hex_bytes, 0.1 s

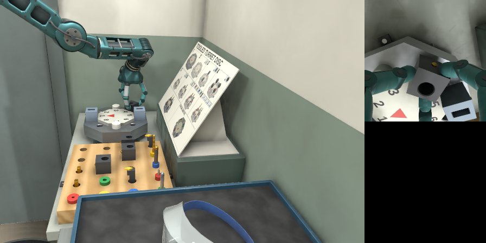R -183 440 1104, 1 100 -2, 77 -2 -63, 38, tips 0 -23 149, 26 15 151, -26 15 151. Base. Camera 1387, 3 42 91, 100 -6 0

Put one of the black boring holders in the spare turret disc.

80080080080280180ED408007BA8198AE84D85474C854860800800800
